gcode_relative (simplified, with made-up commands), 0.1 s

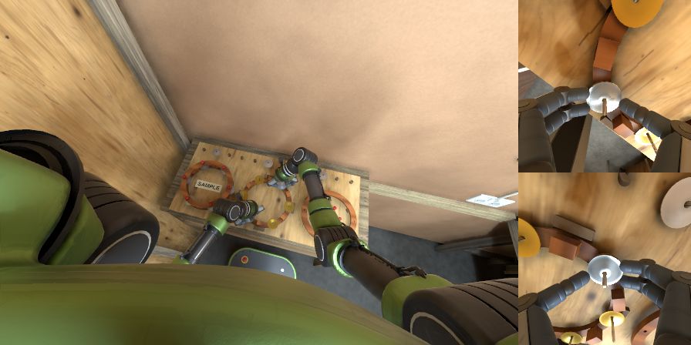R 489 4 34, 0 0 -100, 47 -88 0, 37, tips 0 -28 129, 12 27 130, -12 26 130. L 299 115 35, 0 0 -100, 64 -77 0, 36, tips 0 27 129, 12 -27 130, -12 -26 130. Base. Camera 93 16 941, 43 11 -90, 24 -97 0

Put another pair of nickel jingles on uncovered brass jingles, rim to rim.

T1 G91 G1 X0.0 Y0.0 Z0.0 A0.0 B0.0 C0.0 S42.6
T2 G91 G1 X0.0 Y0.0 Z0.0 A0.0 B0.0 C0.0 S43.2
T2 M100 (thumb) 0.0 1.2 0.0
